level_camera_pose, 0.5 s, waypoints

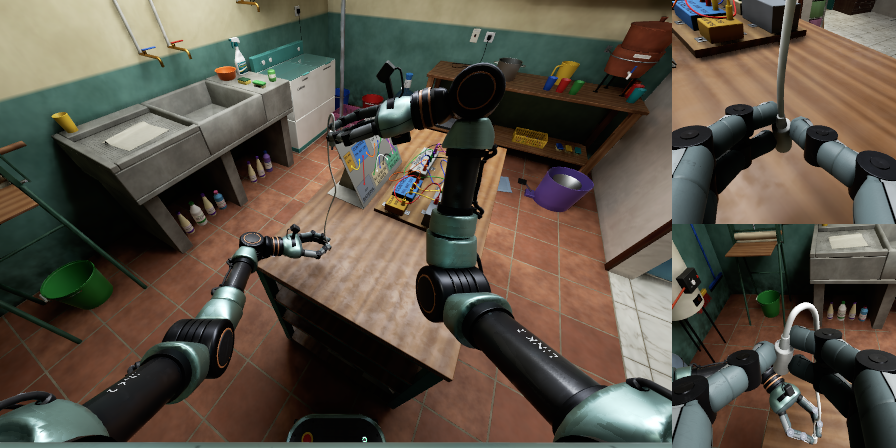R 2 237 449, -87 41 29, 34 6 94, 6, tips 0 -13 145, 12 10 146, -12 10 147. L -34 651 492, 91 31 28, 31 -5 -95, 6, tips 0 12 146, 12 -10 146, -12 -12 147. Base. Head 0 48. Camera 746, 0 74 67, 100 0 0
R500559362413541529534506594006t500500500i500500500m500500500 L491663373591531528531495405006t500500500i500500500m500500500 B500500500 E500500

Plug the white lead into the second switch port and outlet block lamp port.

R508572370414541531537506593000t500519491i500486494m500485493 L478648377586540532537495407000t500481490i500514494m500516493
